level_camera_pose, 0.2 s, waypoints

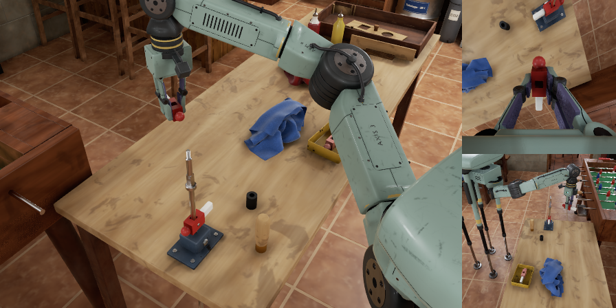R -128 521 789, 0 100 0, -87 0 -49, 23. Base. Camera 806, 0 64 77, 100 0 0
R468630447500600500413500451023 B500500500

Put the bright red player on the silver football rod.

R469625443500600500406500466000
